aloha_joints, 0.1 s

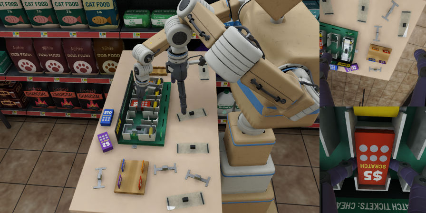R joints 75 1 -101 35 -65 -6 43, 519 -167 53, 16 -2 -99, 13 99 0, 42, tips 0 -29 145, 0 30 146. L joints 135 15 -101 100 -83 42 94, 343 144 411, 0 0 -100, -18 98 0, 126, tips 0 75 146, 0 -74 147. Torso joints 635. Base. Camera 376 806 1051, 3 -69 -72, -100 1 -6
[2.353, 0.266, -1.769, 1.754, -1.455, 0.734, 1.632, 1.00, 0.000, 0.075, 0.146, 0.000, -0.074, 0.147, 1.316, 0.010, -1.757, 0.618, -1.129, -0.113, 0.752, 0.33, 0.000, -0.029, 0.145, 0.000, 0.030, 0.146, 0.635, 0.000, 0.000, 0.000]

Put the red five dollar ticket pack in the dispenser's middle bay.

[2.353, 0.266, -1.769, 1.754, -1.455, 0.734, 1.632, 1.00, 0.000, 0.075, 0.146, 0.000, -0.074, 0.147, 1.305, -0.005, -1.768, 0.581, -1.115, -0.102, 0.735, 0.22, 0.000, -0.012, 0.141, 0.000, 0.005, 0.138, 0.635, 0.000, 0.000, 0.000]
